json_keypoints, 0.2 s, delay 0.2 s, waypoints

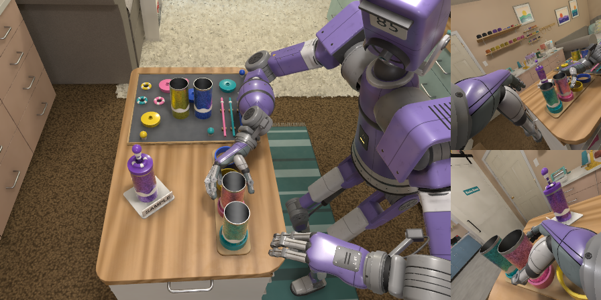R 455 76 93, 5 91 -41, 100 -6 -3, 85, tips 15 -3 124, 24 97 126, 6 98 125, -10 40 66. L 382 321 222, 21 -36 -91, -80 47 -37, 96, tips 15 12 123, 21 -106 124, 4 -106 125, -13 -107 122. Base. Camera 622 542 849, -18 -62 -76, -97 23 5
{"right": {"points": [449.5, -34.0, 142.0, 402.7, 78.8, 94.6, 507.4, 72.3, 91.9], "thumb": [15.3, -2.9, 124.4], "index": [24.0, 96.5, 125.7], "middle": [5.9, 97.5, 125.5], "ring": [-10.1, 40.3, 65.7]}, "left": {"points": [356.6, 364.3, 331.0, 335.3, 347.7, 200.5, 428.1, 293.4, 243.7], "thumb": [15.0, 12.0, 123.1], "index": [21.1, -105.7, 124.2], "middle": [4.0, -106.2, 125.3], "ring": [-12.6, -106.9, 121.5]}, "base": [0.0, 0.0, 0.000]}

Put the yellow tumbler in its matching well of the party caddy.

{"right": {"points": [448.1, -57.4, 168.0, 401.4, 55.3, 120.5, 506.1, 48.8, 117.9], "thumb": [14.6, -3.5, 124.1], "index": [24.0, 96.6, 125.3], "middle": [5.9, 98.6, 125.3], "ring": [-10.1, 40.3, 65.2]}, "left": {"points": [356.5, 364.1, 330.9, 335.3, 347.6, 200.3, 428.4, 293.6, 243.6]}, "base": [-0.5, 0.0, 0.000]}
